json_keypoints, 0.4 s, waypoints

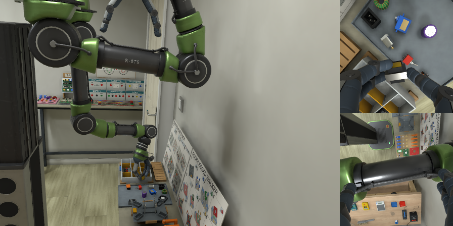R 275 -202 1619, 0 0 -100, 100 0 0, 126, tips 0 -75 146, 12 74 147, -12 74 147. L 382 275 878, 13 -2 -99, -77 -64 -8, 25, tips 0 24 145, 12 -14 146, -12 -22 147. Base. Camera 235 -981 1625, 20 93 -30, 98 -18 8
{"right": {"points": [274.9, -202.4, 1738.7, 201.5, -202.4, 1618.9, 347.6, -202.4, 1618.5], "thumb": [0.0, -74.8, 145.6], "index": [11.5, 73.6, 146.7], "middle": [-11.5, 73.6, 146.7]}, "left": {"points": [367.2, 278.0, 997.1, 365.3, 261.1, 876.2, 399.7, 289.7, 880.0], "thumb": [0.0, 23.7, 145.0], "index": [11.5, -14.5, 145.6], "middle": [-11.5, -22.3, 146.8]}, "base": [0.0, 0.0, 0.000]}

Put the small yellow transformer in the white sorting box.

{"right": {"points": [274.3, -203.1, 1738.6, 201.1, -203.1, 1618.7, 347.2, -203.1, 1618.5]}, "left": {"points": [360.8, 379.0, 996.3, 357.8, 364.6, 876.2, 367.5, 394.0, 876.4], "thumb": [0.0, 16.6, 143.0], "index": [11.5, -12.4, 144.8], "middle": [-11.5, -12.8, 143.9]}, "base": [0.2, -0.4, 0.000]}
